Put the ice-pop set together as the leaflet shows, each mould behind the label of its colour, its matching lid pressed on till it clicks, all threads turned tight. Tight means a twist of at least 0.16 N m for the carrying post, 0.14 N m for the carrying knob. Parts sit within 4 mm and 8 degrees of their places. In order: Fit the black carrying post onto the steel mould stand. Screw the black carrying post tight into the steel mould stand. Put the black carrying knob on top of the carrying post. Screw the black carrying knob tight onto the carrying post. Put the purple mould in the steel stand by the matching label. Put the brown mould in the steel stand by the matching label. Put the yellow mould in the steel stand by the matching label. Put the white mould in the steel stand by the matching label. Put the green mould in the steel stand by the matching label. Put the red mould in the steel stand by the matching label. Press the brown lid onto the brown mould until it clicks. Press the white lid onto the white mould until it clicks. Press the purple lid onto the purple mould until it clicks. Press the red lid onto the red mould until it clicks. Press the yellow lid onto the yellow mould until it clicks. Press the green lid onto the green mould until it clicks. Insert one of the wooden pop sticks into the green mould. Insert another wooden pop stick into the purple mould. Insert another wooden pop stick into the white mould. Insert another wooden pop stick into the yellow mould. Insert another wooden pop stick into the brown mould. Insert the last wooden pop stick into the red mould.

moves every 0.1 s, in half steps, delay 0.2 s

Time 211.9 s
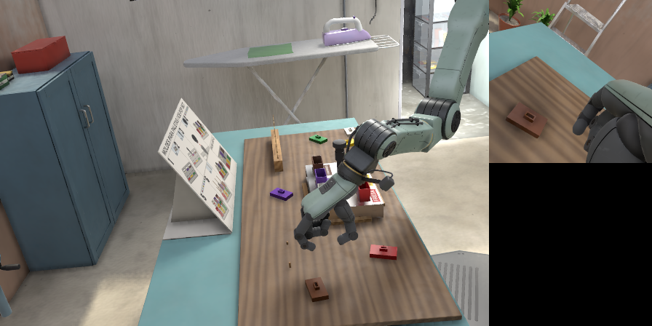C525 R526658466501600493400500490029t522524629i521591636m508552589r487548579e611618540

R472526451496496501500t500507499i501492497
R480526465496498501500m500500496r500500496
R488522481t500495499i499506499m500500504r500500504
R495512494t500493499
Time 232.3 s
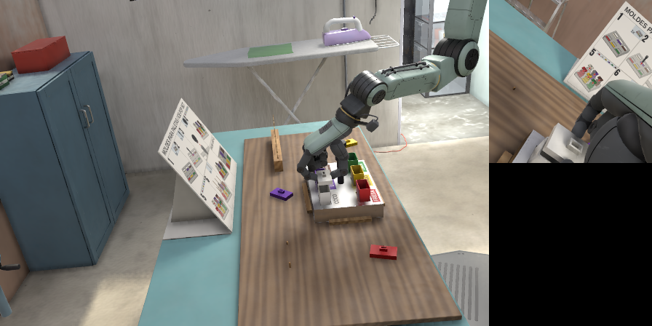C525 R534647526500600501400500502018t523531629i523581630m508554576r487551568e636590577

R498506501498500501500
R496514501497500502500
R498520501
R500524500
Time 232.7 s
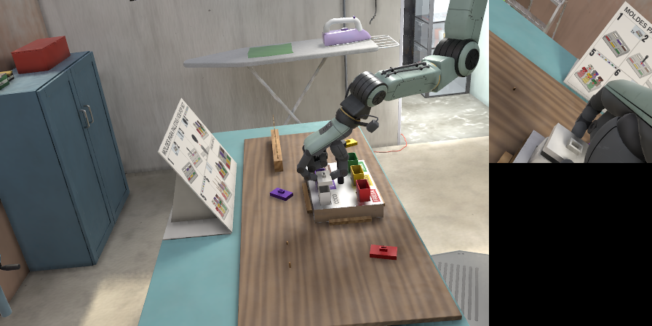C525 R534648526500600500400500502018t523531629i523581630m508554576r487551568e636590577

R500524500
R500518500
R500514500
R500512500
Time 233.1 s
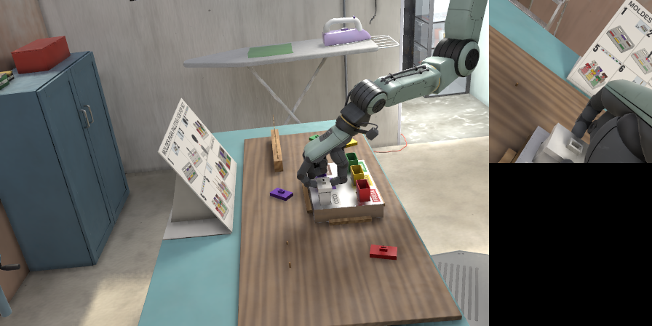C525 R534653526499600499400499502018t523531629i523581630m508554576r487551568e636590577

R500508500
R500506500
hold
hold
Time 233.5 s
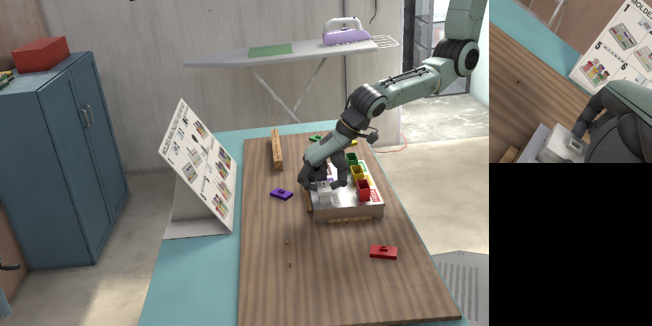C525 R534655526499600499400499502018t523531629i523581630m508554576r487551568e636590577

R501506502t500506498i501492498m500500501
R500508500t500511496i502487495r500500501
R500512500t501516494i503483493
R503518500
R503520500t501516495i503482493r500500499
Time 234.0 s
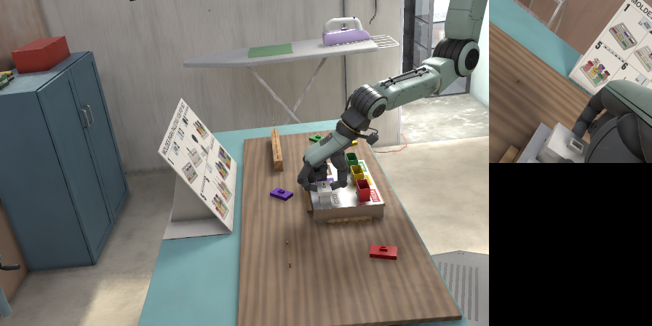C525 R534655526499600499400499502017t523531628i523580630m508554576r487551568e636590577

R503524500m500500499
hold
hold
R501508502t502514496i503485495
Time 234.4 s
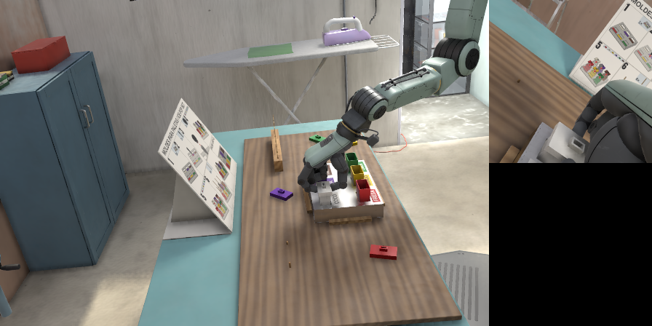C525 R534656526498600499400498502016t522532627i523580629m508554576r487551568e636590577

R501496502t501512497i502487496
R501482502t501510498i502489497
R500466500t500508498i501490497
R500462500t500507497
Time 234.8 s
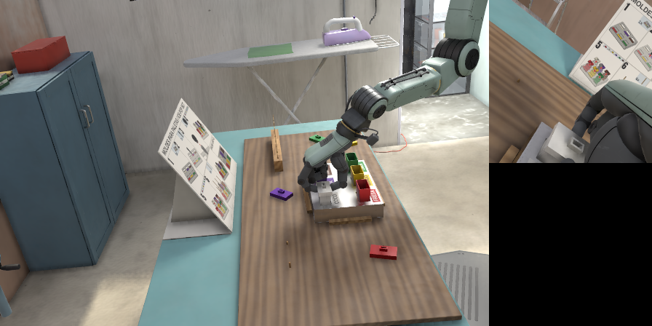C525 R534656526499600499400499502016t523532628i524580630m508554576r487551567e636590577

R500470500i501491497
R500484500t500506497
Ri501492497
Rt500505498
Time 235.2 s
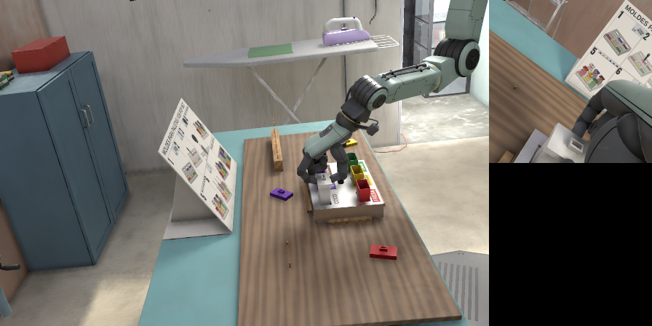C525 R534649526499600499400499502017t522532629i523581631m508554576r487551567e637590577

hold
R500502500
R500516500496500501500
R501532502494500502500t500505498
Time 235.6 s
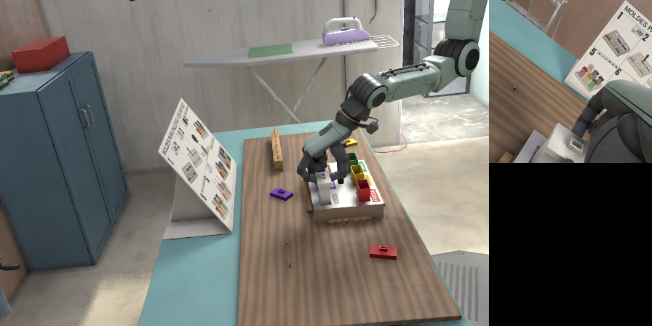C525 R534648526499600499400499502017t522531629i523581631m508554576r487551567e637590577

R504536502
R503526500498500501500
R500514500
hold
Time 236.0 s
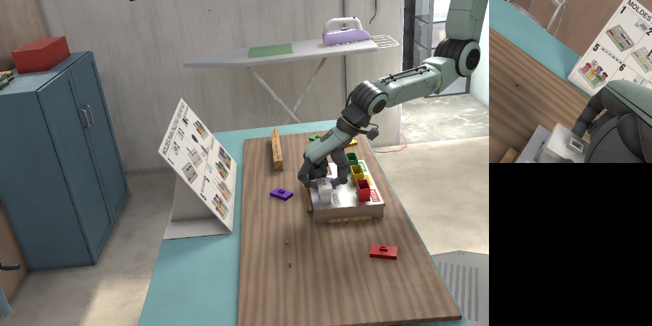C525 R534654526499600497400499502017t522531629i523581631m508554576r487551567e638590578

R500500500
hold
Rt500504499i501494498
Rt500501500i500498500
Rt500499500i500501500
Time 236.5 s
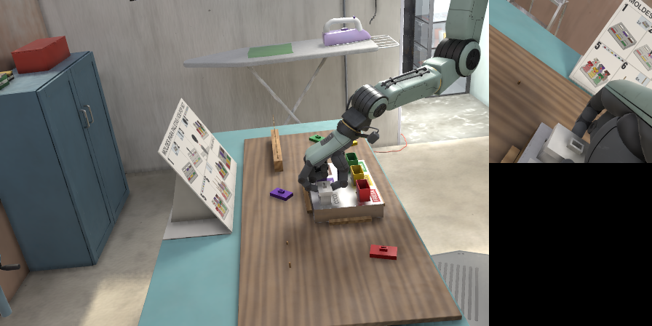C525 R534655526498600496400498502017t522531629i523581631m508554576r487551567e638590578

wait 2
Rt500499500i500501500
Rt500496501i499503500
Rt500492500i499507500m500499504r500499503
R500498500i499507499m500498508r500497507
R498480501500502500500t500497499i500504499m500498509r500497508
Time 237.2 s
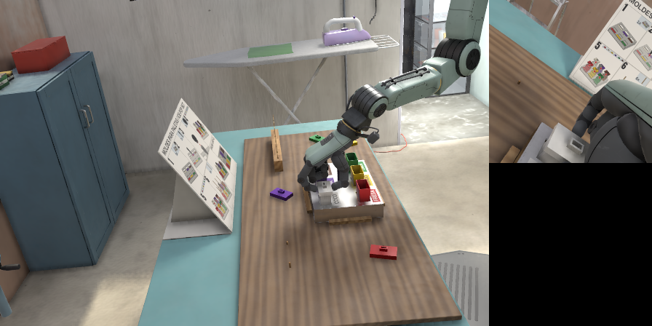C525 R534655526498600496400498502023t522527629i522585631m508554576r487551567e638590578

R494462505500504500500i500501500m500500507r500499507
R479454522500516500500m500500505r500500505
R462458540502528499500m500501504
R451468548503534498500r500500502
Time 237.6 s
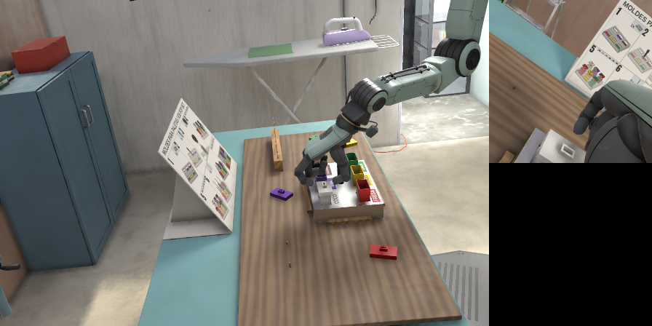C525 R533650527498600496400498505030t522523628i522590630m508552586r487548577e638590578

R450482549503536498500
R450498552503536498500
R450512552502536499500
R450532552503538500500
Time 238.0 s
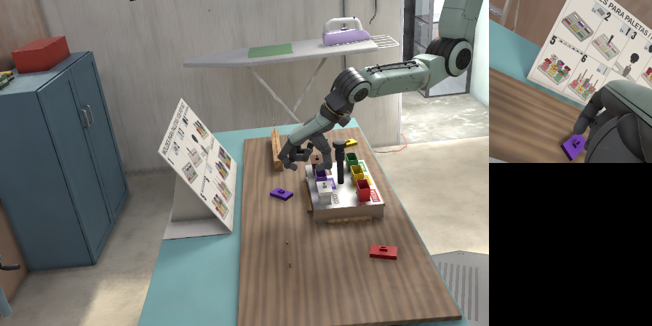C525 R523644537499600498405500531030t522523628i522590630m508553589r487548579e631588576

R451550551504536499500
R459560545503532498500
R464560538502528499500
R471554531501522502500
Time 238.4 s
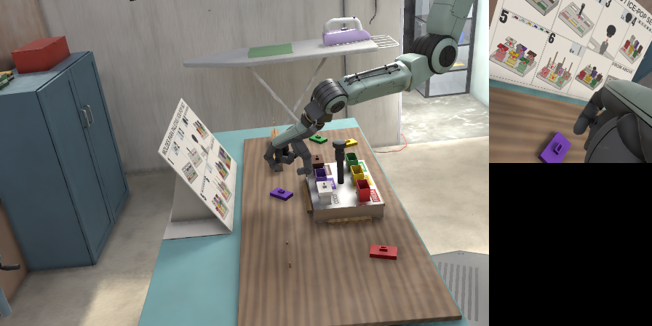C525 R512653549500600499417500555030t522523628i522590630m508553589r487548579e619584572

R480546520501514502500
R490534513501508502500
R497516505
hold
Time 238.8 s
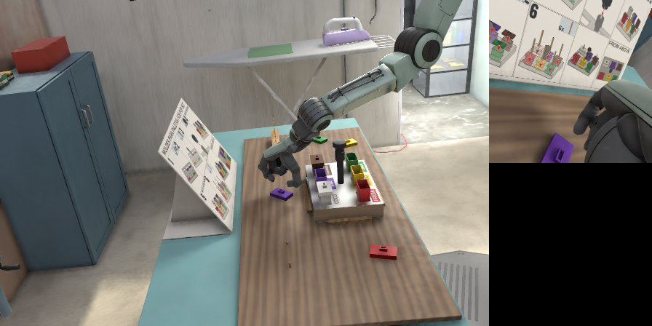C525 R507664555501600500426501567030t522523628i522590630m508553589r487548579e608578570

R500500500500500500500
hold
hold
R502516499t500503500i500497500
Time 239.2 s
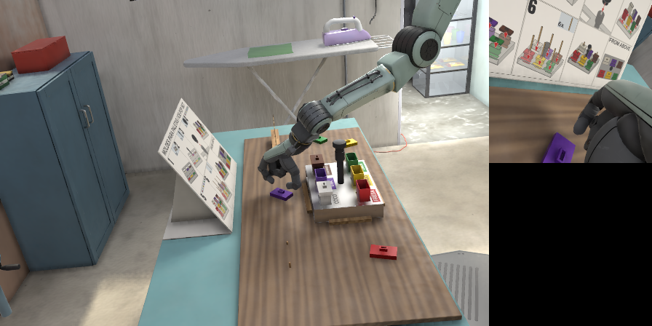C525 R506665555500600500426500568030t522523628i522590630m508553589r487548579e606577569

R503530500t500505500i500495500
R501528502i501495500
R500520500t500504500i501495500
R500510500t500503500i501495500
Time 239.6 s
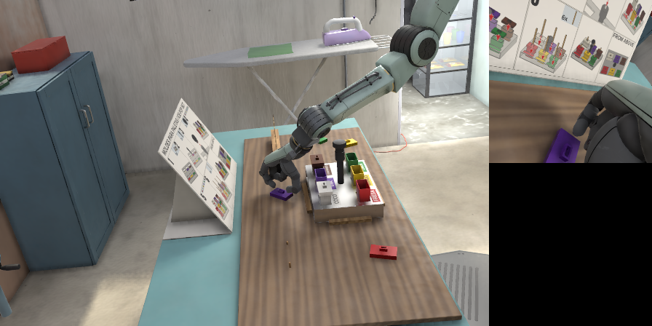C525 R507669555500600500426500568024t522526628i522586631m508553589r487548579e605576568

Rt500503500i500495500
Rt500503500i500496500
Rt500503500i500496501
Rt500503500i500496501
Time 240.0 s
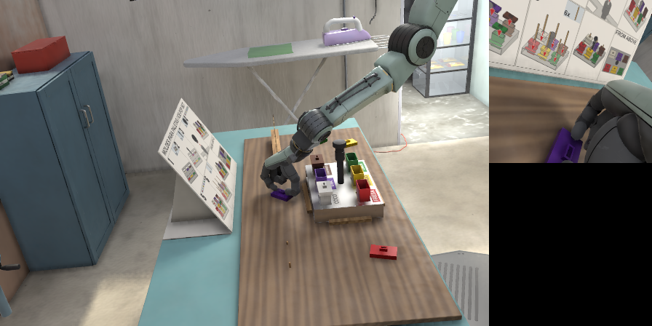C525 R507671555500600500426500568017t522530628i523580630m508553589r487548579e603575568

Ri500496501
Rt500498500i500496501
Ri500495500
Ri501495500
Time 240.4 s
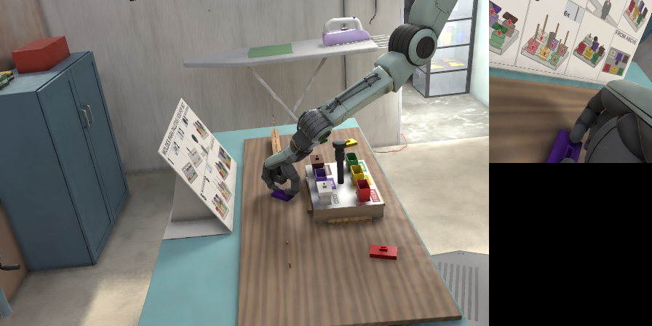C525 R507671555500600500426500568013t522532629i524575630m508553589r487548579e603575568

R500504500i501495500
Ri500496501
Ri500496501
Ri500496501
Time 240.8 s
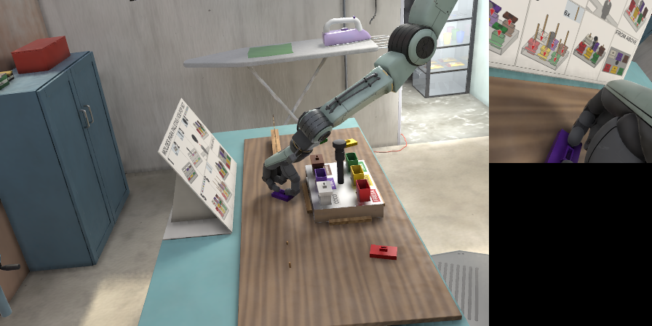C525 R506671555500600500426500568012t522530629i525569630m508553589r487548579e603575568

Ri500495500
Rt500501500i500500499
Rt500504499i500499499m500500499r500500499
Rt501506498i501498498m500500496r500500496
Ri501496498
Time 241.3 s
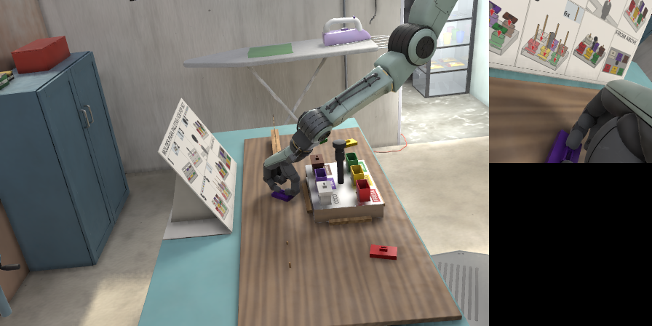C525 R506671555500600500426500568010t522530629i525565630m508553589r487548579e603575568

Rt500505499i501494498m500500496r500500496
R500500500m500500496r500500497
R503486500502496499500i501494498m500500496r500500497
R504470499502492499500m500500496r500501497
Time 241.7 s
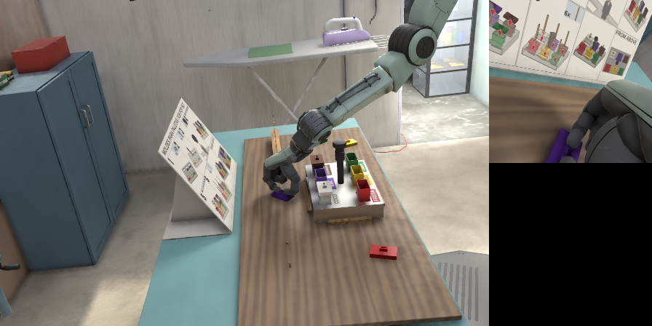C525 R506671555500600500426500568006t523534629i525566630m508553584r487549575e603575568

R506464498500482500500
R512466496499472498500t500502498i501493496m500500497r500501497
R516468498500466500500m500500497r500501497
R515468496498464501500
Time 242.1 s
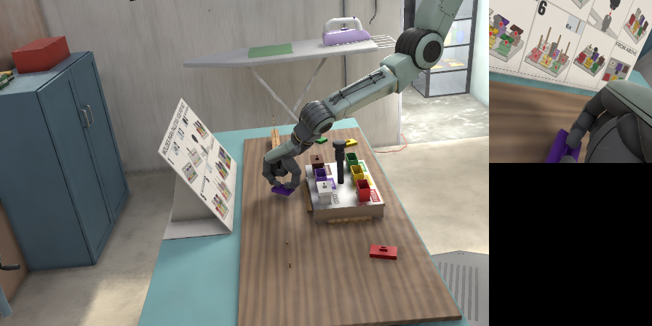C525 R507665555500600500422500562006t523535629i525567631m508553580r487549571e609579570

R515472496500464500500m500501498r500501498
R515470496500464500500
R515472496500464500500
R515472496498464501500
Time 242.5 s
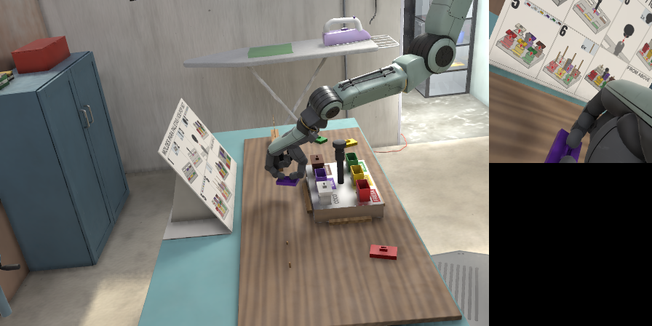C525 R511658554500600501407500536006t523535629i525567631m508554577r487551568e619585576

R513472495497464500500
R515474493499464498500
R515476496500464500500
R515476496500464500500
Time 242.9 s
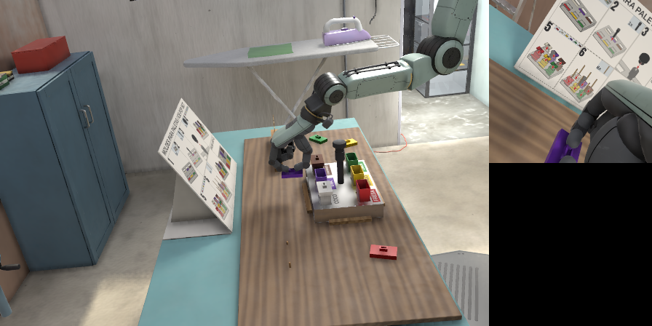C525 R514651553500600500400500509006t523535629i525567631m508554576r487551568e626588580

R516478495499464498500
R515478493499464498500
R515480496499464498500
R515482496499464498500
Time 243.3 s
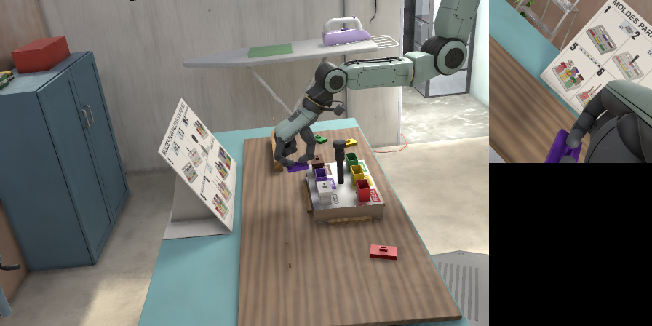C525 R518646551500600500402500481006t523535629i525567631m508554576r487551568e630589583

R515484496500464500500
R515486496500464500500
R513486495499464498500
R513488495499464498500
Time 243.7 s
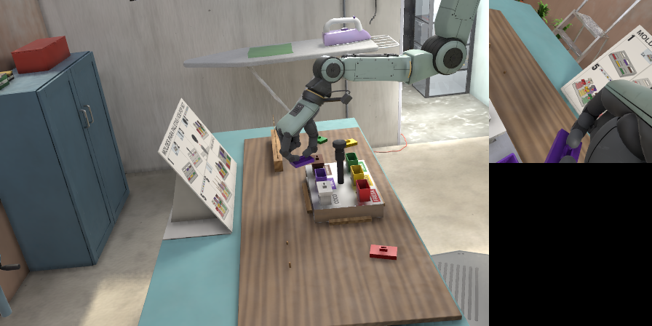C525 R521642550500600501411500454006t523535629i525567631m508554576r487551568e630589585

R516492495499464498500
R515494496499464498500
R513496495499464498500
R513498495500464500500
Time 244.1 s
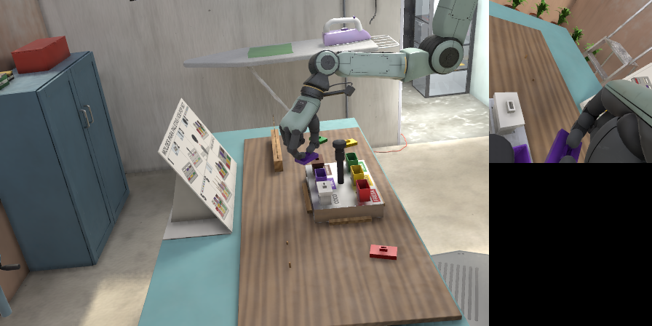C525 R525640549500600500427500432006t523535629i525567631m508554576r487551568e629589586

R515502496500464500500
R515504496500464497500
R513504495500464497500
R516506495499464498500
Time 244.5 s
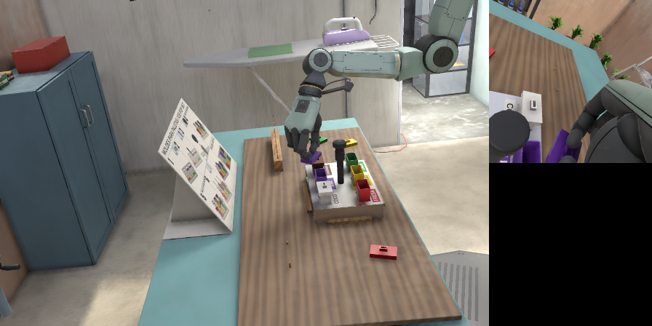C525 R528640548499600500449500414006t523535629i525567631m508554576r487551568e625588586

R515506496499464498500
R513504495500464500500
R513504495500464500500
R513506495500468500500
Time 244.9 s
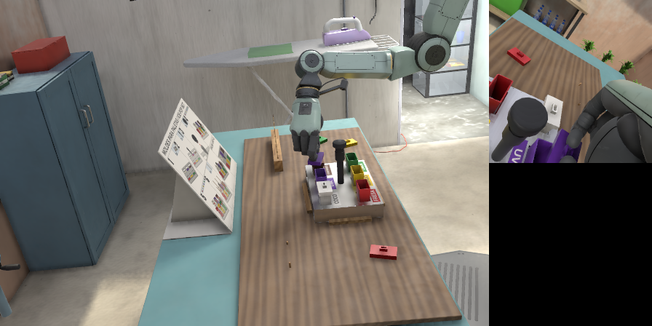C525 R531641547500600500475500403006t523535629i525567631m508554576r487551568e620586586

R510512497499476498500
R506516498500486497500
R503510500502494499500
R503504500500498500500
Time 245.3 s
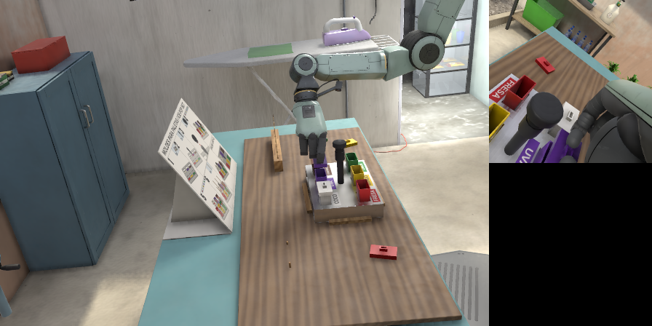C525 R534643546500600500496500400006t523535629i525567631m508554576r487551568e616584586

hold
Rt499501498i501492495r500501500
hold
R498506497498500497500
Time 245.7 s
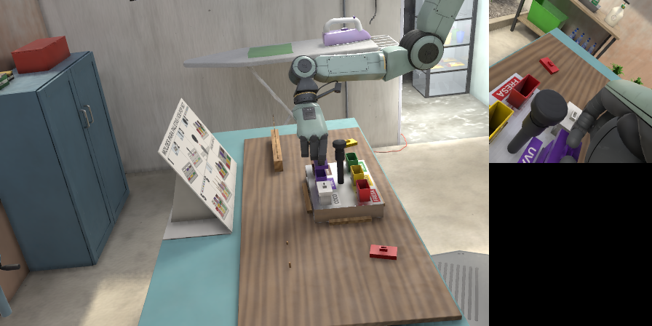C525 R534644546500600500498500400006t523535629i525567631m508554576r487551568e615584586

R497512492493500495500
R496518495
R499522498
R500522500
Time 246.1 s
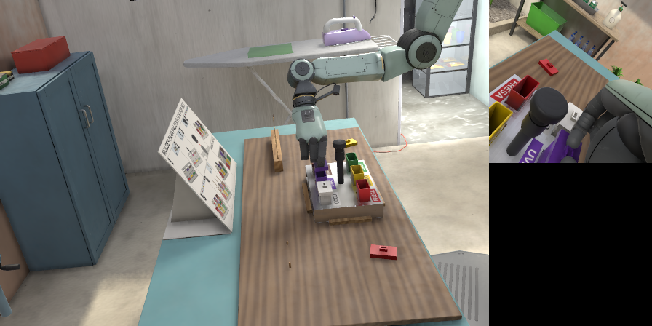C525 R534646545503600497498497400007t522534629i525566631m508554576r487552568e613583586

R500518500
R500514500
R500512500
R500510500
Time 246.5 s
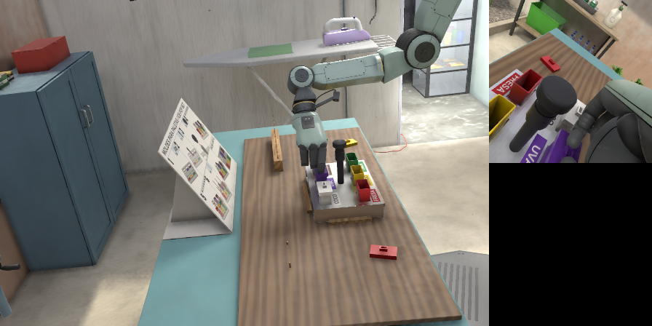C525 R534650545503600497498497400007t522534629i525566631m508554576r487552568e612583586

R500506500
R500504500
hold
hold
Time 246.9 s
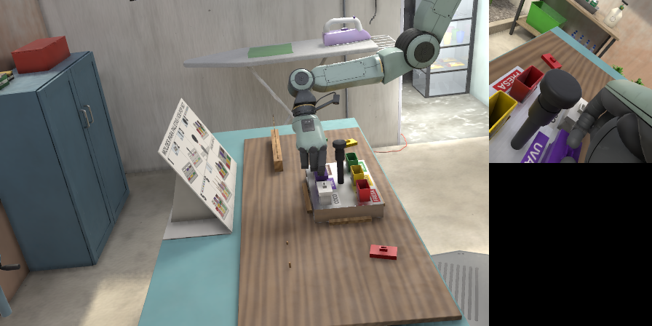C525 R534652545502600497498497400007t522534629i525566631m508554576r487552568e612583585

R500504500t500504499i502491495
R500506500
R500510500
R502516499t499503498
R502520499i501491495
R503522500
Rt500504498i501492497
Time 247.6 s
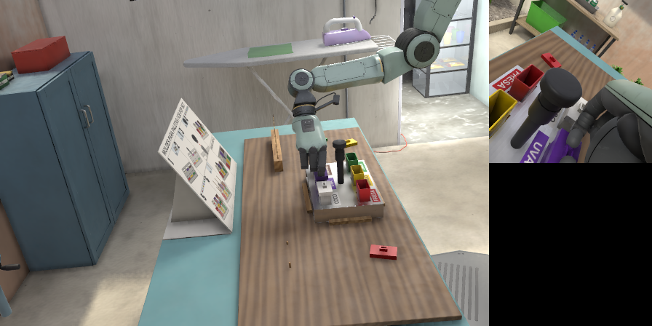C525 R533652545502600497498497400006t523535629i525567631m508554576r487552568e612582585

hold
hold
R502508499
R502496499
R500480500
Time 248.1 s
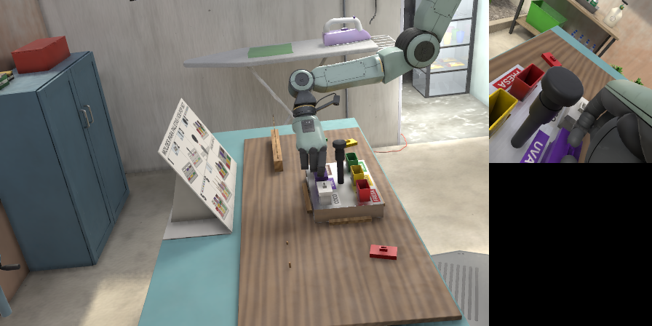C525 R533653545502600497498497400006t522536628i525568630m508554576r487552568e612582585

R500466500
R500464500t500502498
R503472500
R500484500
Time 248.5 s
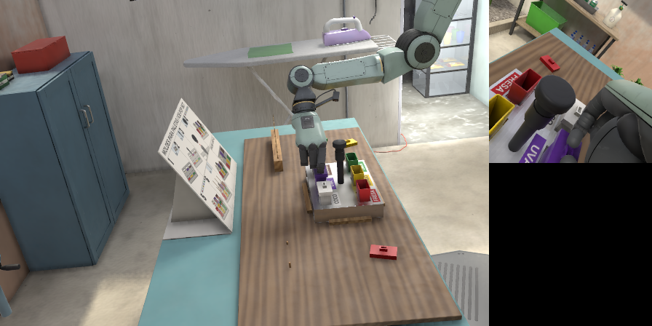C525 R533649545502600497498497400006t522536629i524567632m508554576r487552568e613583586

hold
hold
hold
hold
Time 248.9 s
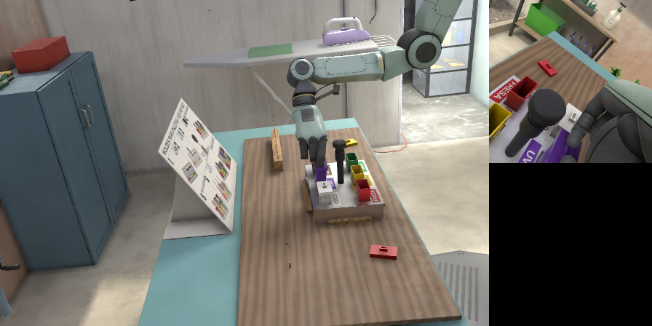C525 R534645545502600497498497400006t523536629i524567632m508554576r487552568e613583586

R500516500499500498500
R499534498
R499538498499498498500
R500528500
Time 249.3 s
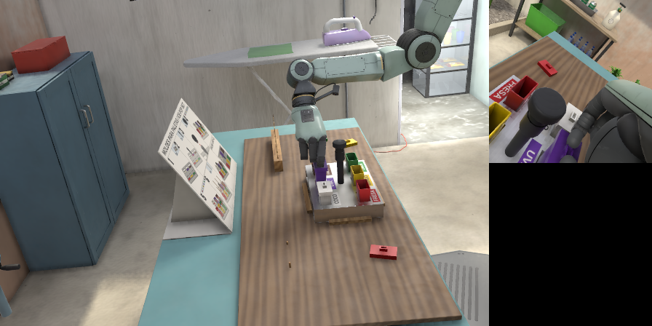C525 R534646545503600497498497400006t523536629i524567632m508554576r487552568e613583586

R501514502
hold
hold
R500502500
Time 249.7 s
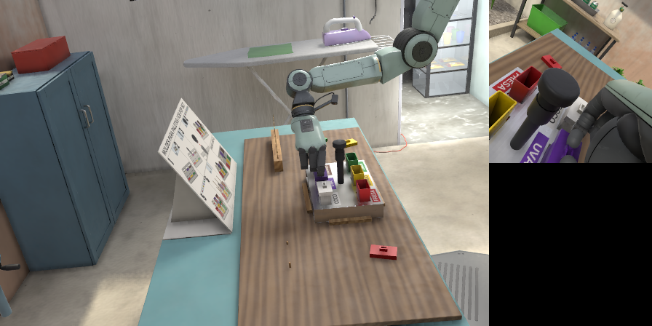C525 R533652545504600496498496400006t523536629i524567631m508554576r487552568e611582585

Rt500502499i501494497
Rt500501499i500498499
R500502500t500499500i500501500
hold
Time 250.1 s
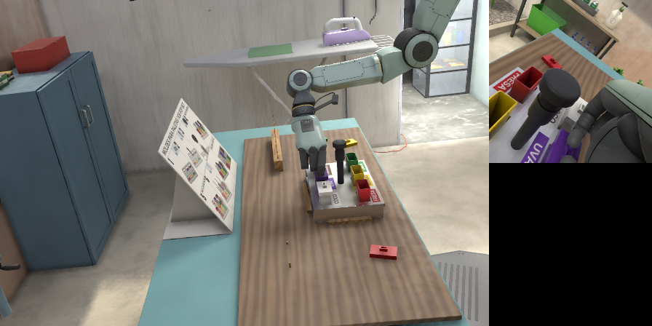C525 R533652545504600496498496400006t523536629i524567631m508554576r487552568e611582586

Rt500499500i500501500
Rt500499500i500501500
Rt500496501i499503500
Rt500492501i499509500m500499504r500499503
R500498500t500489500i498517499m500500507r500499506
R500482497t499487501i498520498m500500507r500499506
R500466490500502500500t496486507m500500507r500499506
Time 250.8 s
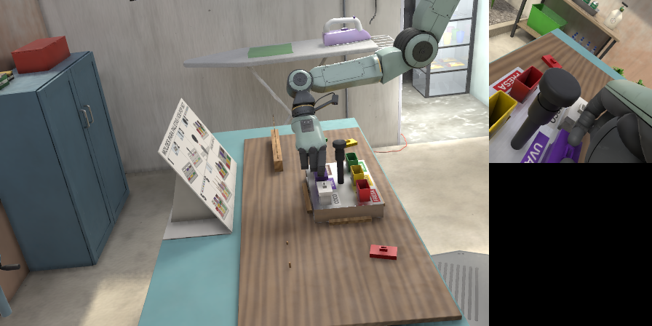C525 R533652545504600496498496400013t522531629i524572631m508554577r487552568e611582585

R502470458500506500500t497494506i499505500m500499506r500498505
R505486422501508502500t499501503i500499501r500498505
R508498403503510500500t501505498m500499503
R511502397501512502500t502504496
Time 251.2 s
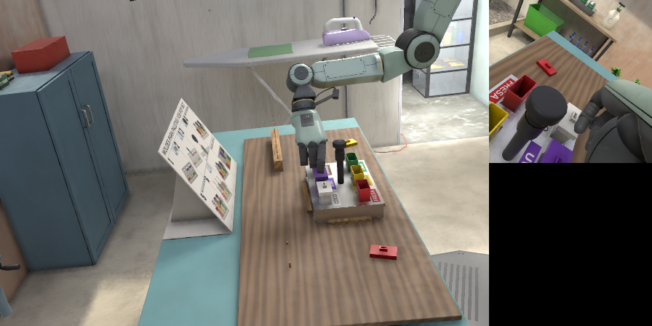C525 R534647541503600496496496400038t520515635i522591630m508553587r487550576e612583584

R515506396500512503500t501503495m500500501
R519510398500512503500t501502496
R526514401501512502500t501502497
R533518403501512502500
